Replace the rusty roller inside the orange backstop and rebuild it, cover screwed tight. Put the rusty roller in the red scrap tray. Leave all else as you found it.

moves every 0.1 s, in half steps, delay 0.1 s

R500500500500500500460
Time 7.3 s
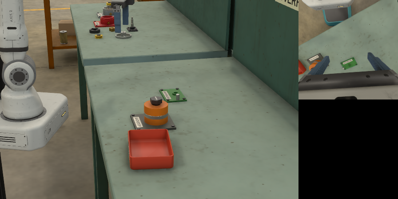C522 R475606692500600500518500598110e385539670

R503502492500510500460
R508506477500528500460
R518514459500552498500
R525520442500574498460
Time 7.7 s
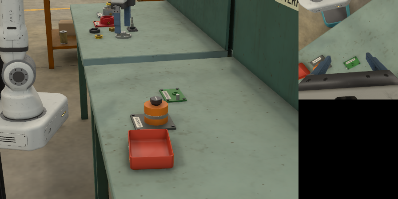C522 R477607688500600500531500595096e385539670

R527522432500586500461
R528524428500590500500
R530524428498590500500
R529524430498592500500
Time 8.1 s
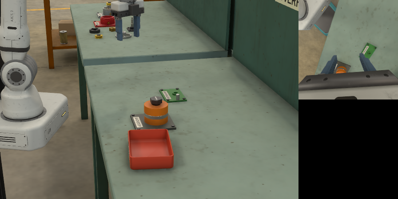C522 R482612674500600501581499559060e389539670

R529524430500592500500
R527524430500590500500
R527524430500590500500
R529526430498590500500
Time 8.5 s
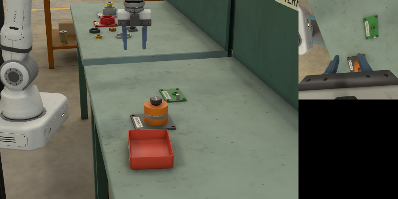C522 R488617659499600501600501497052e396540669

R529526430498590498500
R529526430498590498500
R527526430500590500500
R527528430500590500500
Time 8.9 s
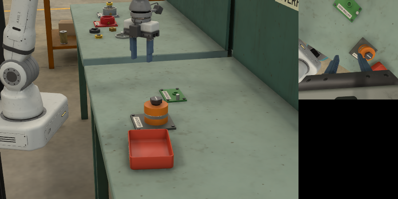C522 R495623644500600500577500436052e405541665

R529528430500592500500
R527530432498592500500
R526532436498586500500
R523530441498580498500
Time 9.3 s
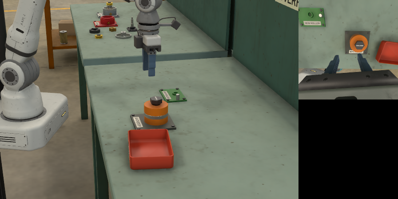C522 R500629630499600500521500402052e415544660

R518526457500564498500
R511522474500544500500
R504514489498524500500
R501506496
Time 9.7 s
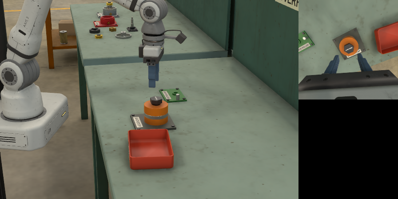C522 R504635622500600501480500402052e421547655

hold
R500500500500500500500
hold
R504508499
R511522498
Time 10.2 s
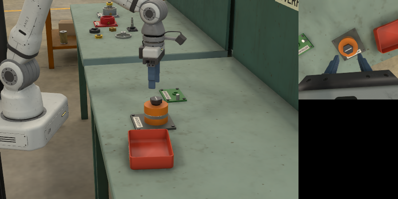C522 R504635622500600500478500402052e421547655

R511544498
R506560499
R500556500
R500540500
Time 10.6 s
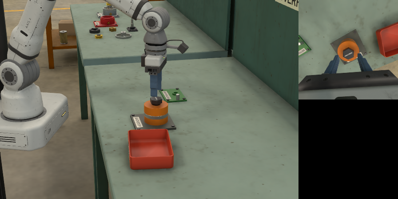C522 R506644621500600500478500402052e425549653

R500522500
R500508500
hold
R498498500500498500460
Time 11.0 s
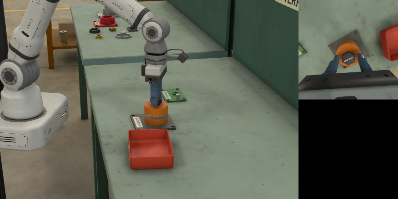C522 R506649621500600500478500402052e427550653

R500500500500498500460
R500500500500500500460
R500500500500500500460
R500500500500500500460
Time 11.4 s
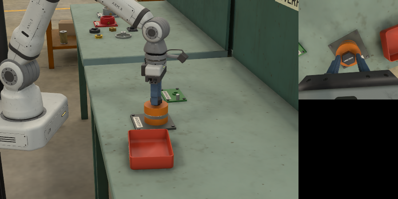C522 R506649621500600500479500402040e427550653

hold
hold
hold
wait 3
R500500502500484500500
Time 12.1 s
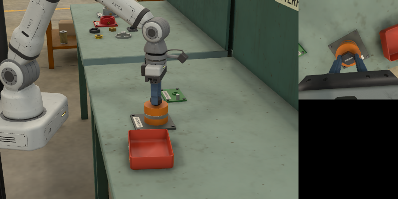C522 R506649621500600500478500402036e427550653

R500500502500466500500
R500500502500446500500
R500500502500430500500
R500500502500410500500
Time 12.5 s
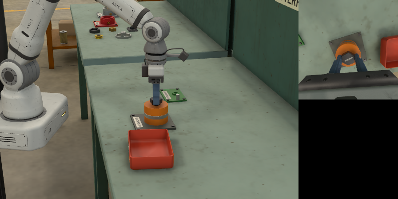C522 R506649621500600500505500400036e427550653

R498500502500394502500
R498500500500388502500
R498500500500388502500
R498500500500390502500
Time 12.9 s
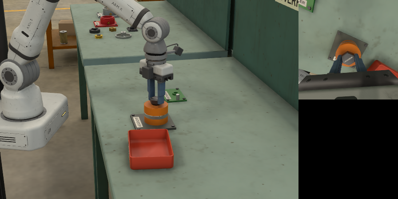C522 R506649621500600500572500430034e427550653

R498500500500390502500
R498500500498390502500
R498498500498390502500
R498498500498388502500
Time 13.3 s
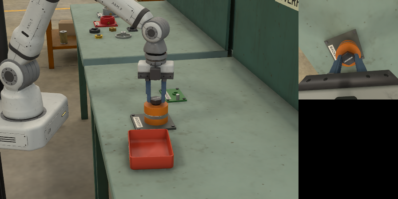C522 R505649621500600501600500502034e427550653

R498498500498388500500
R498498500498390500500
R498498500498390500500
R498498500498390500500
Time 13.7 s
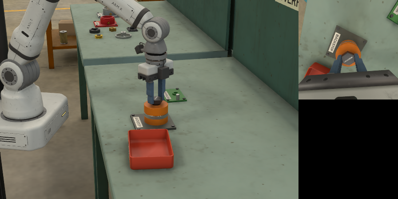C522 R505649621500600501568499574034e427550653

R498498502498388500500
R498498502498388500500
R498498502498390500500
R498498502498390500500
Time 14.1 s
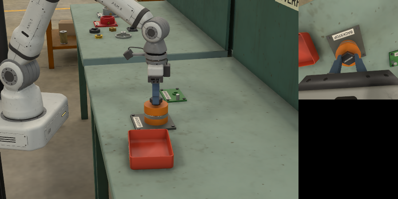C522 R505649621500600501493499600034e427550653

R498500502498390500500
R498500502498388500500
R498500502498388500500
R498500502498390500500
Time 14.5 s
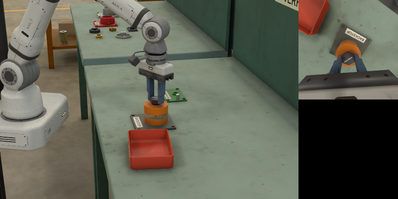C522 R505649621500600501424499565034e427550652

R497500504498390500500
R495498503498388500500
R495498503498388500500
R495498503498390500500
